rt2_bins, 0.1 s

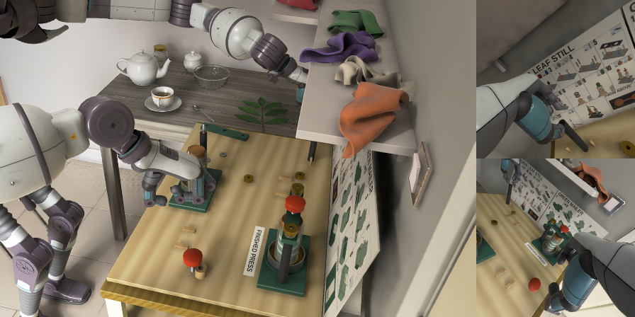R 687 -276 231, 2 1 -100, 93 37 2, 29, tips 24 24 134, 25 92 135, 8 54 93. L 932 290 185, 27 6 -96, -94 -20 -27, 33, tips 22 -32 153, 34 -85 154, 9 -85 154. Base. Camera 936 -907 841, -16 80 -58, 97 24 6

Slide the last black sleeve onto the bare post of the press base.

0 128 128 128 128 128 128 194 128 128 128 128 128 128 128 128 128 128 128 125 128 128 128 185 128 128 128 128 128 128 128 128 128 128 128 128
